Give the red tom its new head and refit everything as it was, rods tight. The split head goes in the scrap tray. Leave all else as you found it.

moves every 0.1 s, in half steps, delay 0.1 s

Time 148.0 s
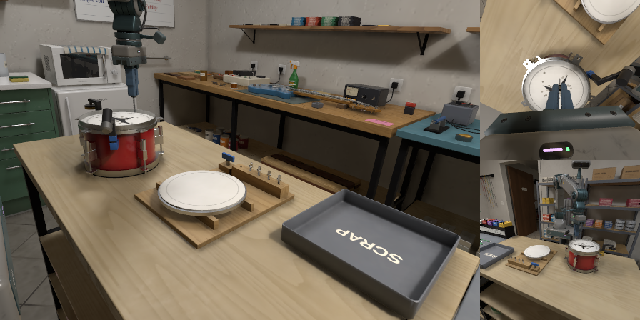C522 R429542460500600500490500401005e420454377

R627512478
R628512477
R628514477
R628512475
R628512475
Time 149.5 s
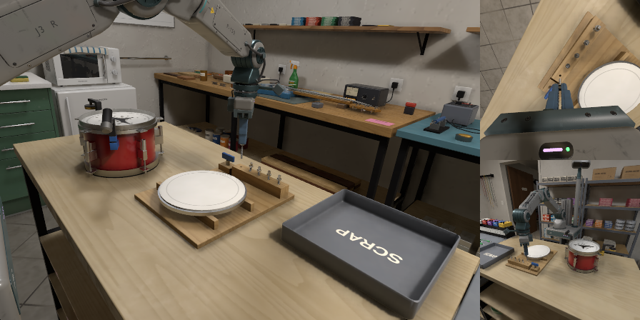C522 R504569447500600500490500401005e457482378

hold
hold
hold
R500510500499500498500
R498518501
R499520503
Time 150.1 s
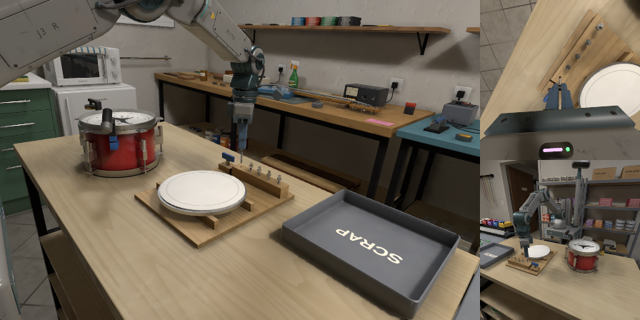C522 R504572447500600500490500401005e457483378

R501514502
R500508500
R499504498
hold
R500498500
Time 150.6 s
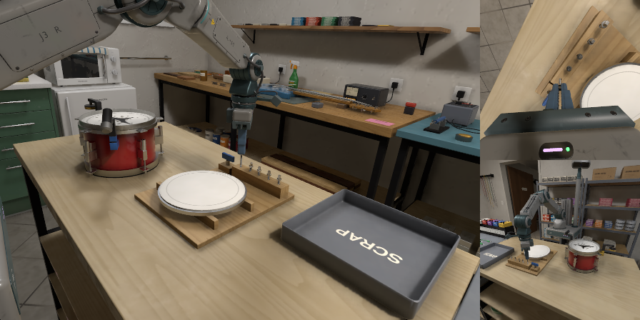C522 R504575447501600500490500401005e458484379

hold
hold
hold
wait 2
R500512500
R500524500
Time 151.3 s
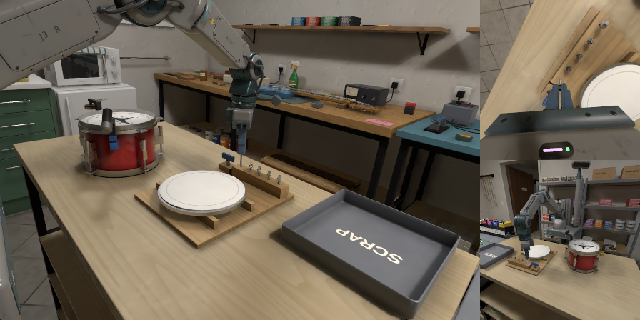C522 R504575447501600500490500401005e458484379

R500530500
R500526500
R499516498
hold
R500500500
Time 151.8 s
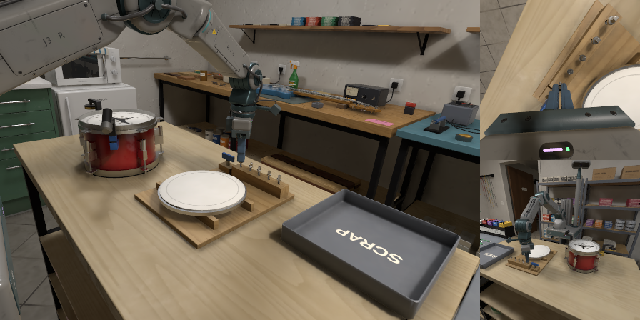C522 R504581447501600500490500401005e459487380

hold
hold
hold
R500498500500500500529
hold
hold
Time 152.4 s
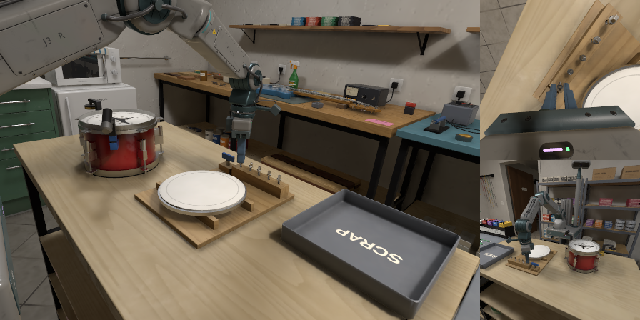C522 R504581447501600500490500401029e459487380

hold
R500490500
R500470500
R487448500500512500500
R463434497498532505500
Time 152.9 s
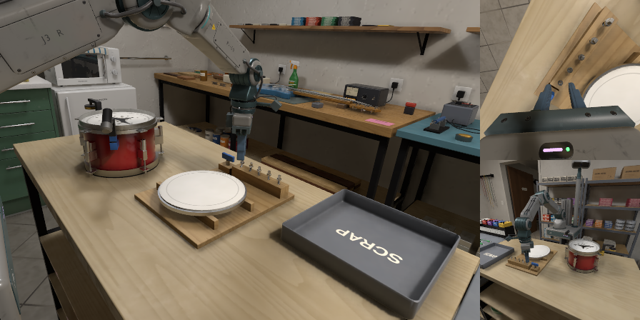C522 R504577447501600500489500401034e458486380

R441436497497552508500
R428452497496564511500
R420468495495570513500
R418472494495572513500
R419472496495574513500
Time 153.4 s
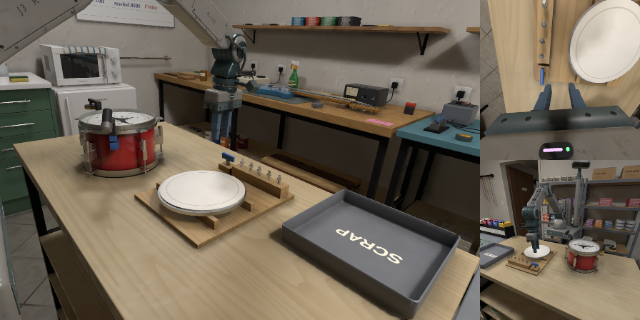C522 R486564446491600499439494421034e449473378

R417472497495574513500
R420472498495574513500
R420472498497572512500
R420472498497572512500e448456484
R420470498495572513500
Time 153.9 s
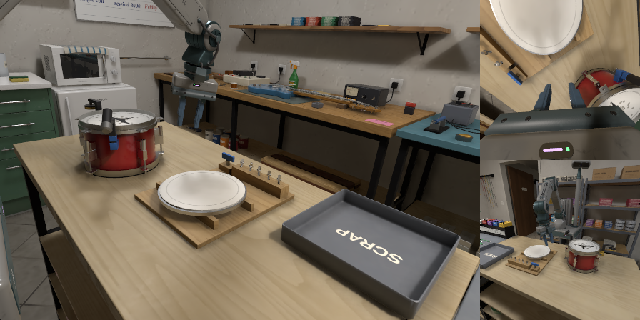C522 R464556445481598505404483477034e438460374

R420470500495572513500
R422472499495574513500
R422476499497574512500
R422484499497572512500
R436500499496558511500
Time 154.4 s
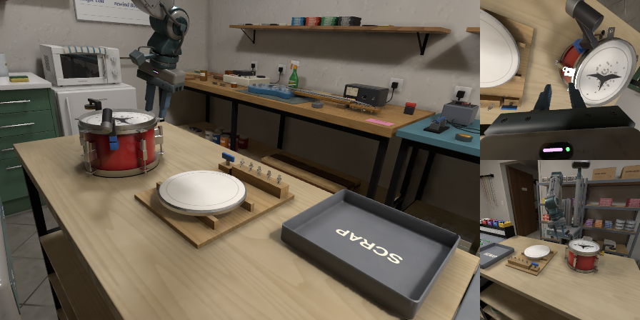C522 R442549445477596516415472544034e423449368

R464522499497534508500
R487528500499514503500
R497516499
hold
hold
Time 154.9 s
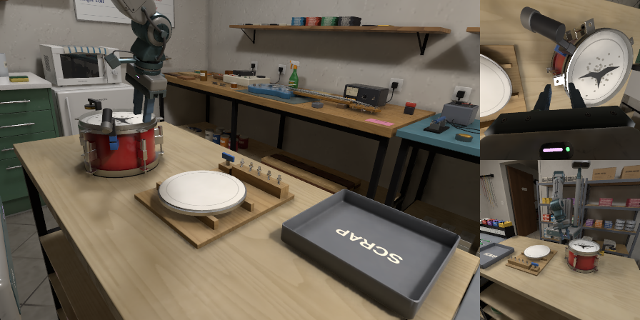C522 R435553445477595520428470562034e418447367

hold
hold
R498514505501500502508
R495528509
R494534510
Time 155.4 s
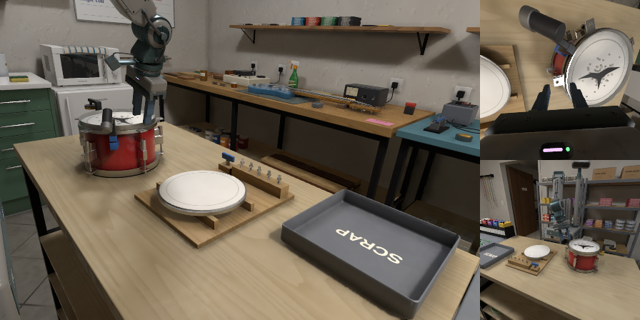C522 R435555445476595520428469562042e419448368

R493530508
R494526505
R496522506
R497514504
hold
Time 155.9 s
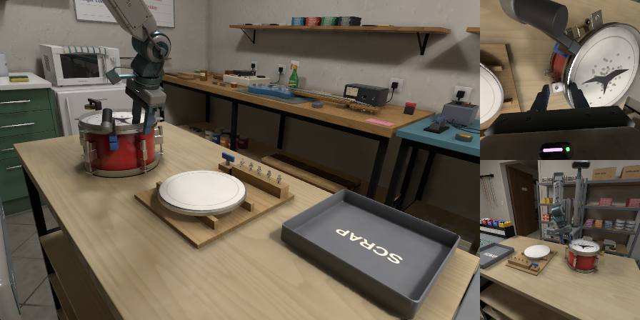C522 R433562447476595520428469562042e421451372

hold
R499500498500500500460
R500500500500500500460
R500502500500500500468
R500502500
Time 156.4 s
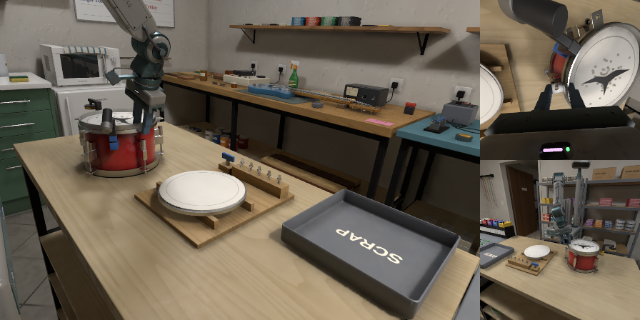C522 R433562447476595520428469562032e421451372

R500498500
R500484500
R500466500
R498456501
R500458500
R500472500
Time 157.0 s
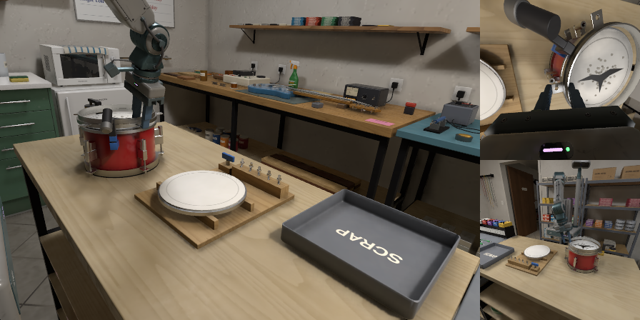C522 R433557447477595520428470562033e419449370

hold
R500498500
hold
hold
hold
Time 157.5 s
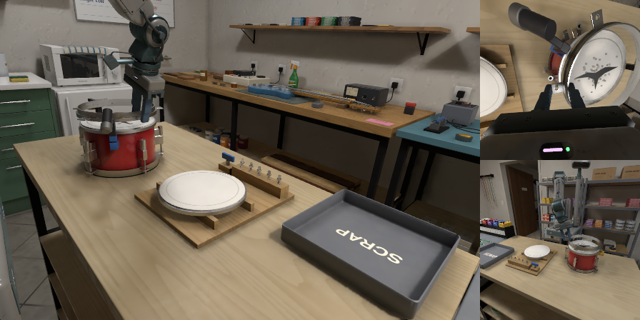C522 R433554447477595520428470562033e418448369

R503476505502502504500
R512458516502506504500
R533464542503512501500
R550484569503518501500
R562498586501522502500
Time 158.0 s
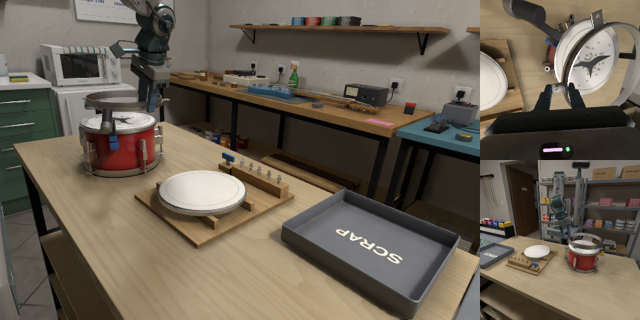C522 R438547453478595521432469567033e418449369

R567504590503522501500
R566506588503522501500
R564510589503524501500
R563512587505524502500
R558516581504520500500
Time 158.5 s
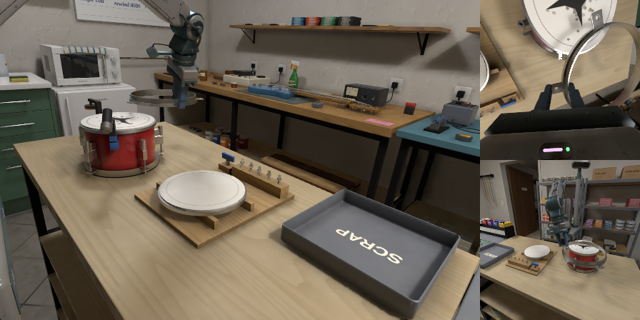C522 R456550478483595525449470581033e426465387

R546530560504514500500
R529546542503510501500
R514550520
R505548506
R500546500
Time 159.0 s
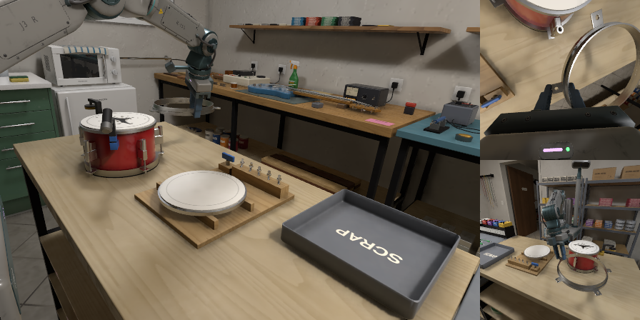C522 R464560490486595527457470585033e432484398

R500548500
R500548500
R500548500503500501500
R500546500
R500546500
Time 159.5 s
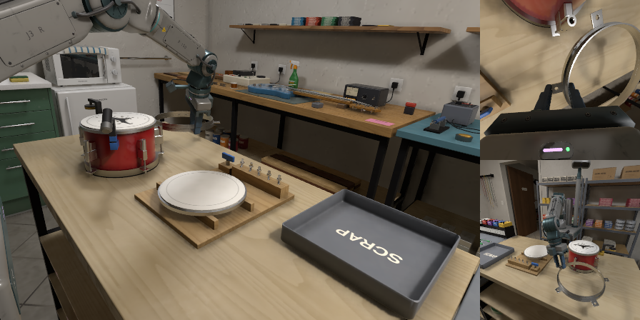C522 R464574490486595527457470585033e433489400

R499548498
R500548500
R500548500
R500546500
R500542500
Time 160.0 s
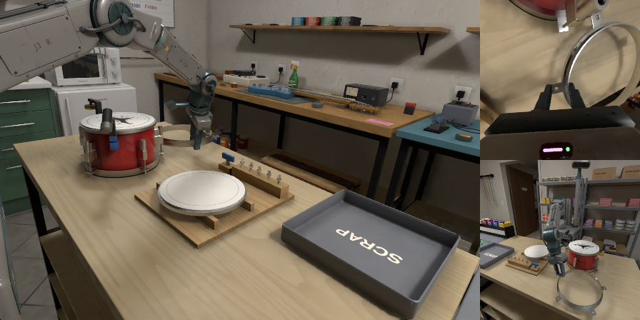C522 R465588490486595527457470585033e435495402

R500534500
R500518500
hold
hold
R500498500
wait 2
R500498500502500499514
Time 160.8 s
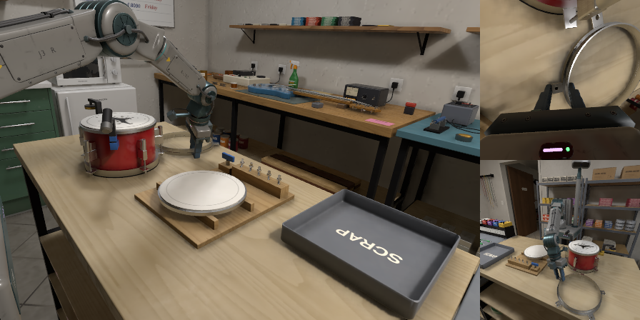C522 R464594490486595527457469585033e436500404

R500498500502500499509
hold
hold
R502502499e487502506
Re480506514
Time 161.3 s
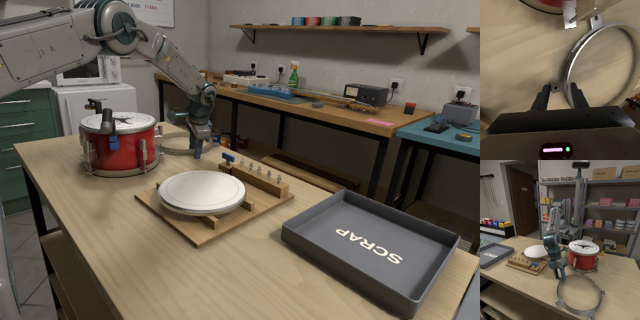C522 R464594490486595528457469585041e436499403

Re472506515
Re470508516
Re467508515
R498500501e469508514
R500486496
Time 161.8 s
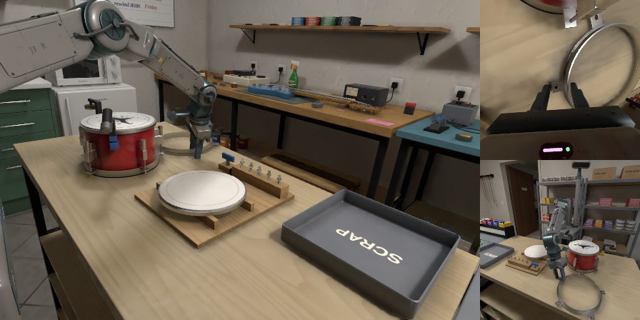C522 R465594490486595528458469585041e429501407

R502462490
R507430486
R508406483
R505386487
R498374492500502500500
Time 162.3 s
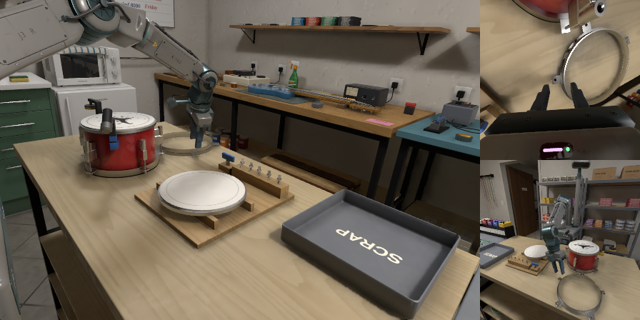C522 R466580487486595528457469585042e426491405

R475392490508512498500
R443422483518526496500
R419444474525538493500
R404460466531546490500
R395472461534552488500e396406421
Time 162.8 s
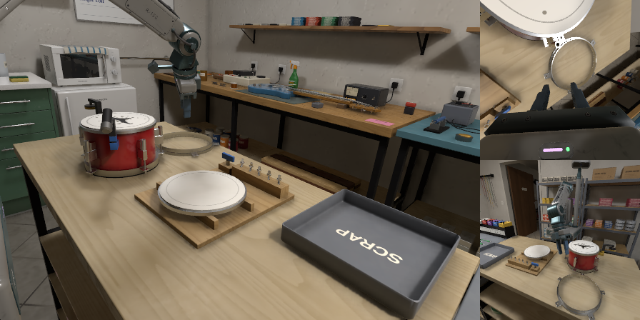C522 R455555483495591541471459587042e412467393

R391476456537554489500e399426422
R390478454537554489500
R399478455535552490500
R403476457533550491500e402482451
R400476456534552488500e405492458
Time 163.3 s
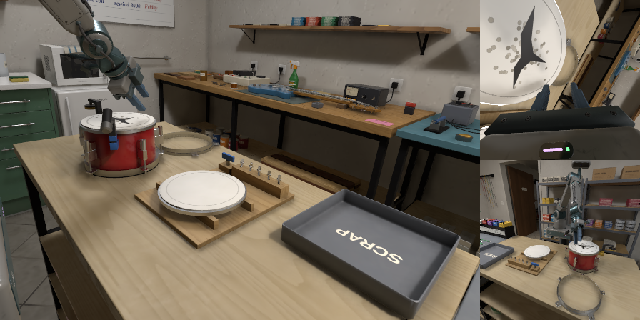C522 R427548471529572563507433574042e386448373

R393476451536554487500e410502467
R389476446536556487500e412514477
R389478446536556487500e410526487
R393492451534552488500e408540501
R404510457531544490500e409552514
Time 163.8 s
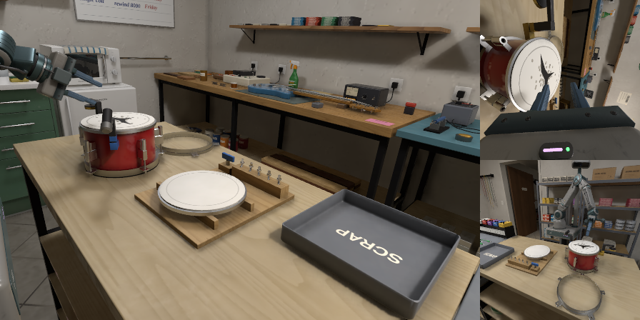C522 R399541457567546558528412538042e363449364

R438530472519530493500e430550520
R473542490507514497500
R496530500
R501512502
hold
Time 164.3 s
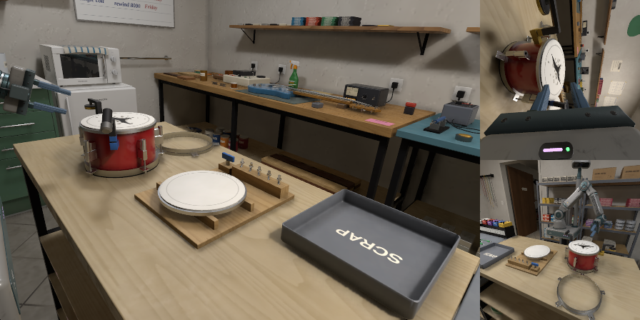C522 R385547450581534547529406518042e348459368

hold
hold
hold
R502520499503500501482
R506540499
R509554500
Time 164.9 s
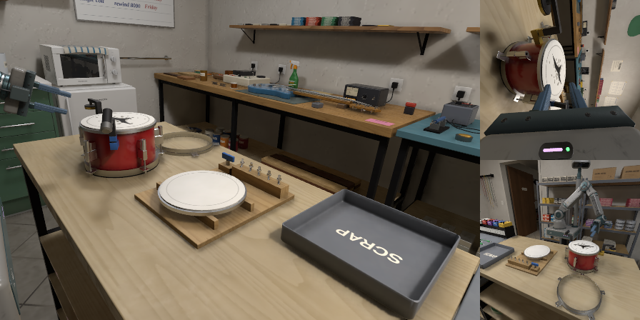C522 R385549450581534547530406517023e347460369

R512556501
R517546503
R519532509
R519518509
R517510508
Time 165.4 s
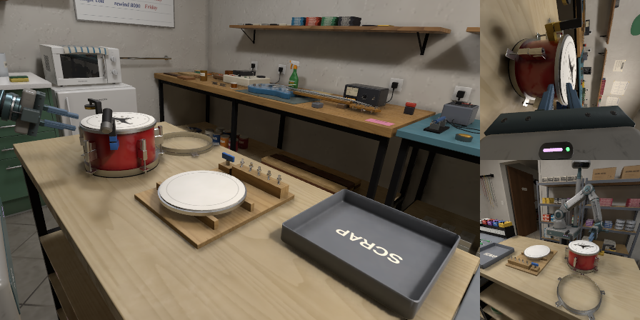C522 R389562451581534547530406517024e343468375

R511504506
hold
hold
hold
R499498498500500500476
hold
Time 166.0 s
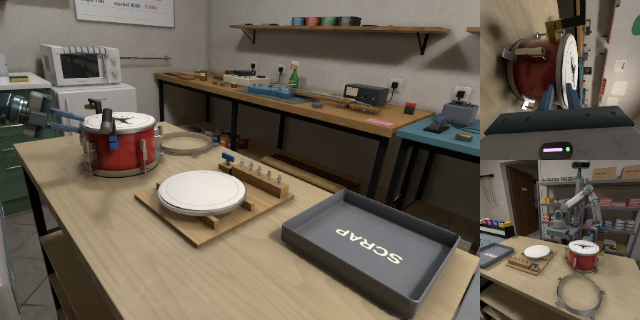C522 R391563453581534547530406517024e343469377

R500500500
hold
R500492500501500497500
R501478502505500491500e487502491
R503464501508500485500
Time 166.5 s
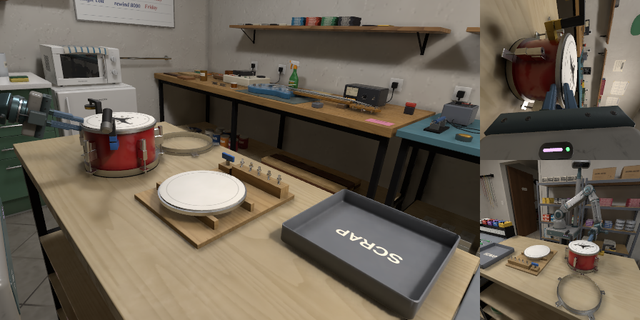C522 R391562453582533548529406516013e343469377

R502456499510500480500
R502452499511500477500
R500450500513500476500
R500452500514500478500
R500456500513500481500
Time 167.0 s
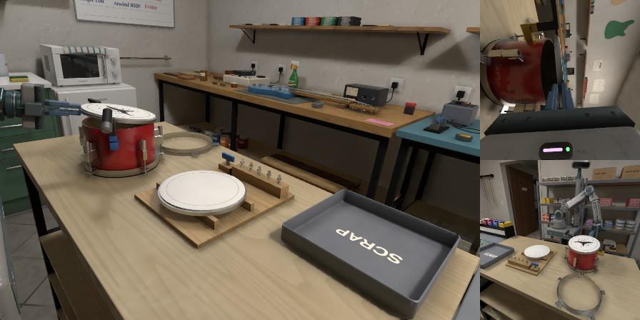C522 R391551453586513550511401507007e338471374

R500470500508500485500
R502486499
hold
hold
hold
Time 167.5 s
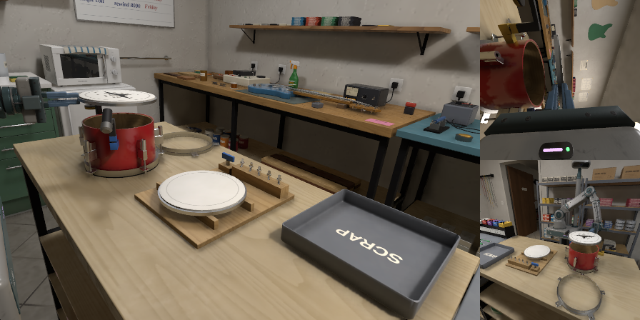C522 R392544453586500550500400500007e336472373

hold
R500500500
hold
R502502499
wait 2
R500498500
R500494500
R500476500
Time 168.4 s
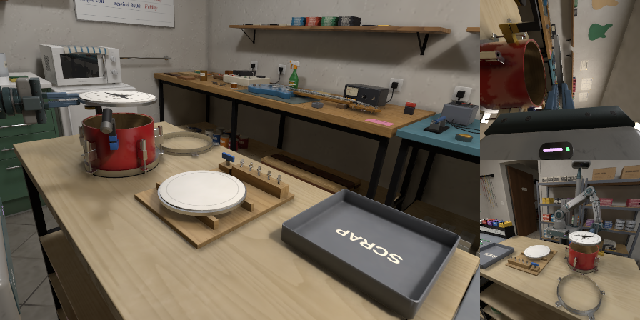C522 R392544453586501550500400500007e336473373

R500452500
R502428499502500499500e520456468
R501414497e528448460
R501406497e536444459
R509410496
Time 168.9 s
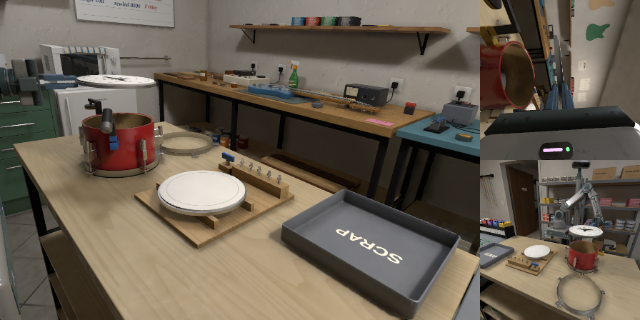C522 R392530453586500551500400500007e341463366

R538434482500502500500
R570462465498504501500
R592492452499506503500
R603516447500506504500
R607524445499506503500e532484498
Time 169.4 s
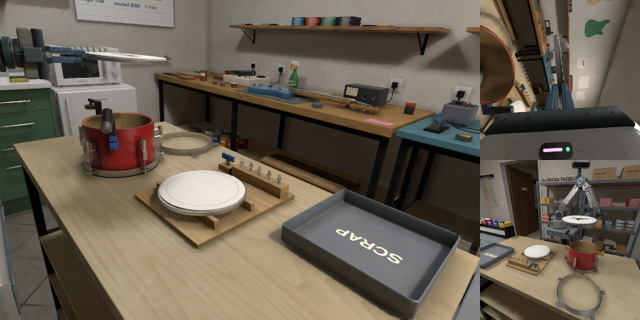C522 R405516446587502549502400501007e354450358

R607526445497506504500e529486502
R604526444498506505500e531488505
R604524444498506505500e534490511
R604524444497506504500e534494515
R606524443498506505500e534496521
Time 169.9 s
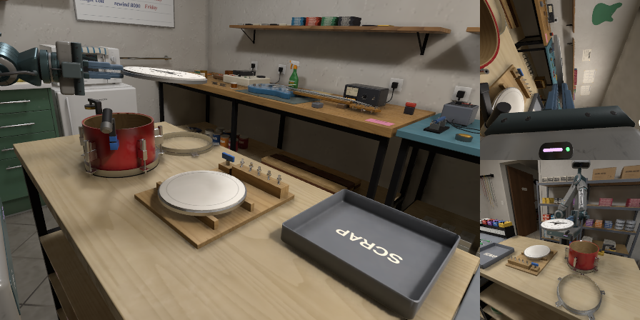C522 R433523432589507544506400502007e363447360

R606526443500506504500e535500528
R606526443499506503500e539504535
R605526446497506504500e542508538
R605524446498506505500e548510541
R606524443498506505500e554512545
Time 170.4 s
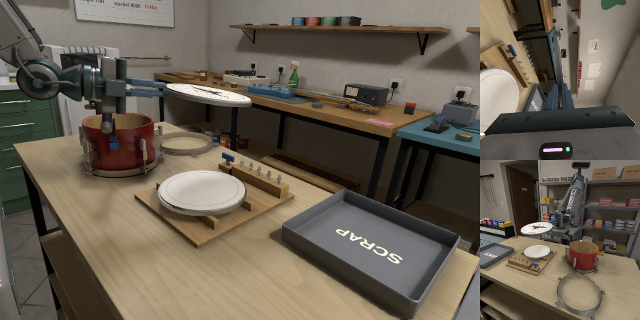C522 R462530417591511540510401504007e373447368

R606524443497506504500e563516545
R606526443497506504500e571520544
R604524444498504505500e579522540
R604524444498504505500e583522536
R605524442499506503500e590526531
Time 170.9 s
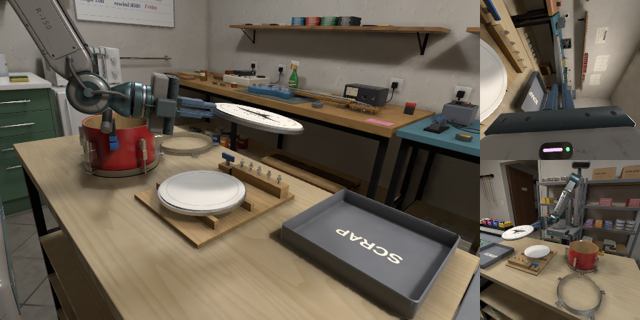C522 R490537402592516535515401505007e391452380

R604524444499506503500e591530524
R604524444497506504500e590530517
R603524443498506505500e592532512
R604524444498504505500e591534506
R604524444497504504500e590536499
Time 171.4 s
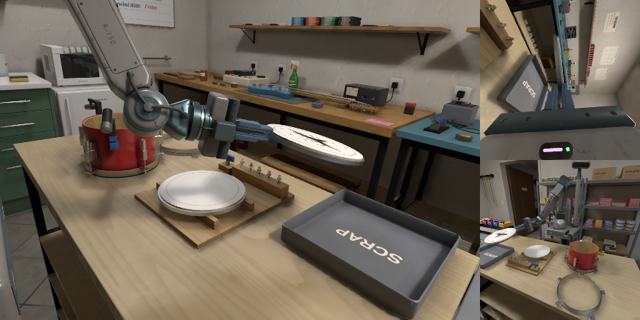C522 R519544387593521530520402505007e416460385

R602524445497506504500e588536494
R601526446497506504500e585538489
R593534449499504503500e581544488
R568554466499504503500e571558500
R538572482e555568514
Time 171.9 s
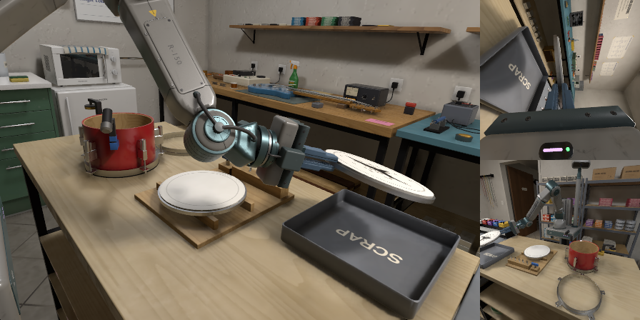C522 R547552372594525525524403506007e440471384

R514568496e538562520
R502554499e525546515
R499528498e511524508
Re502508504
hold
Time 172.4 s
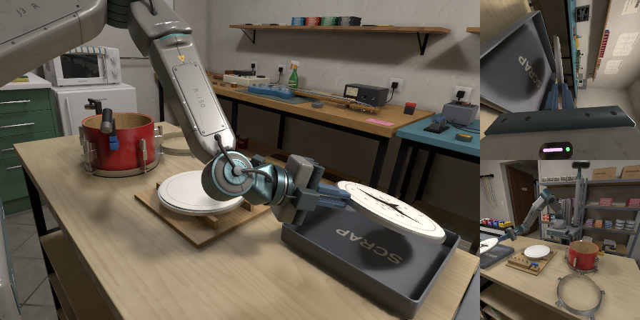C522 R552567370594526524525403506007e450484387

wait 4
R500498500
hold
hold
hold
R501518502500500504500
R503536501499500507500
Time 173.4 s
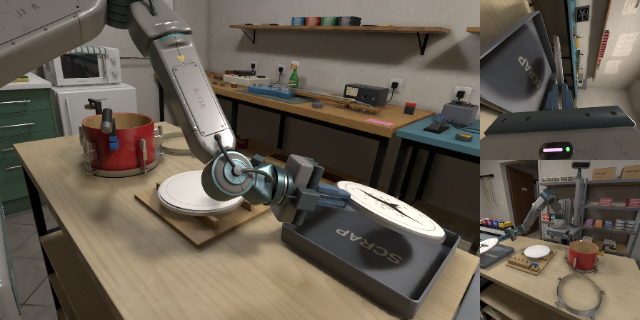C522 R552567370594526524525403507007e450484387

R504544500499500507500e514528507
R503542501498498505500
R498538501498500505500
R495532498499500507500
R492530497498500510500
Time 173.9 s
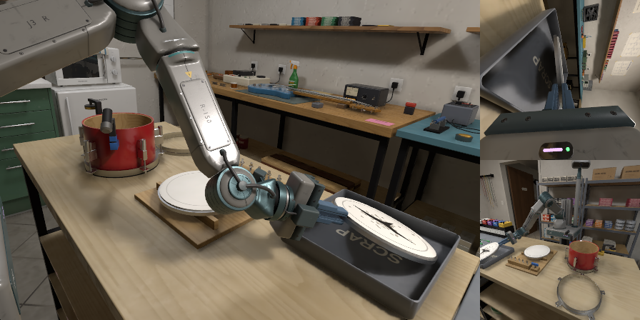C522 R552577370592532524531405508007e453490387

R492526497496500511500
R495516498
hold
R500502500
hold
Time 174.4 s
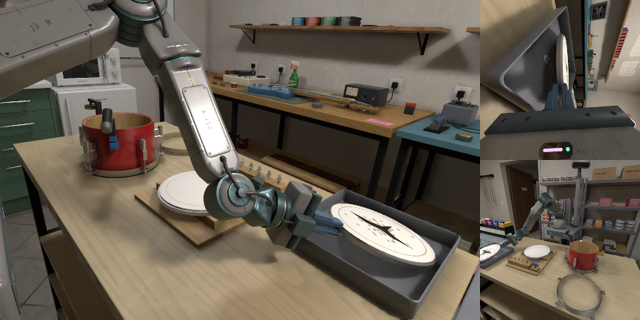C522 R551582370590537524535407509007e455491387

R500500500499500503517
hold
hold
hold
R497498499
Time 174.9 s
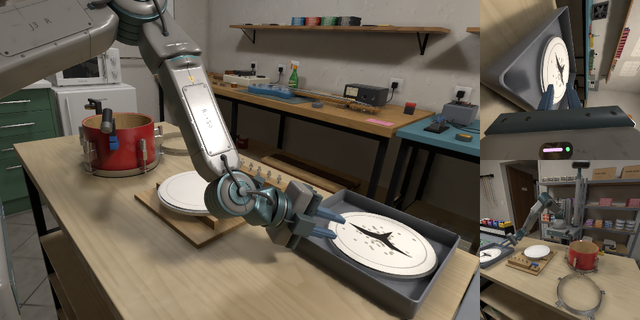C522 R551582370590538523536407510024e454491387

R489490496
R480480494e483484506
R475476494e480478505
R478478495
R488486497
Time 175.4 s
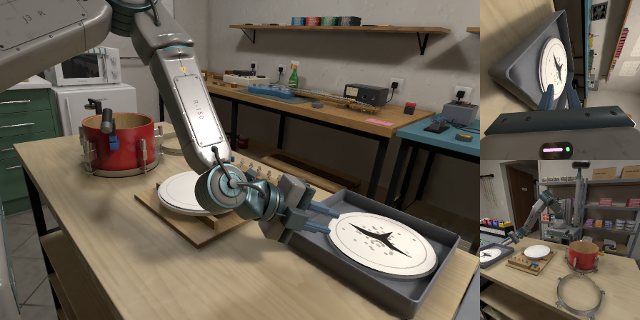C522 R547578369590538523537407510024e452487387

hold
R500500500
hold
hold
hold
R486486498501500502503
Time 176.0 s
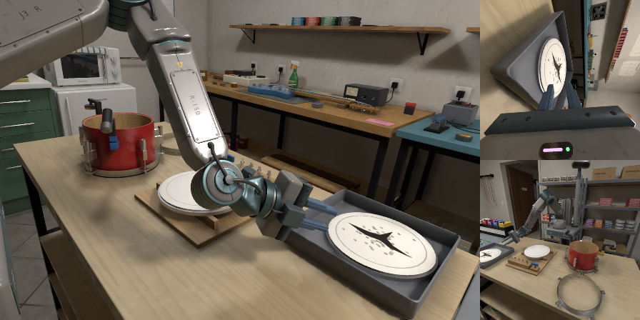C522 R546577368590538523536407510024e451485387

R470474497502502508500
R455470503504506531500
R447476514509512556500
R452484516509514562500
R462494518508512560500
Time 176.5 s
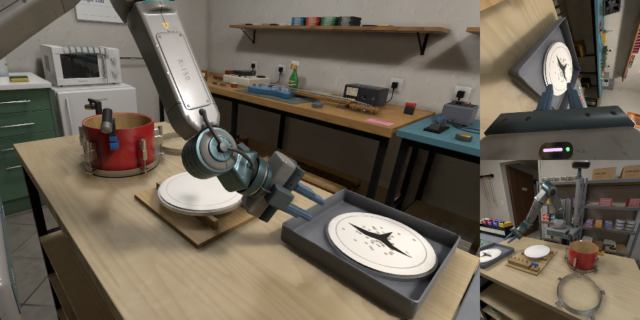C522 R537572370580556521556417504027e444467377

R473500517505510553500e518438374
R483496510503506539500e527462383
R488498508503504530500
R490498511505504524500
R492496511504506522500
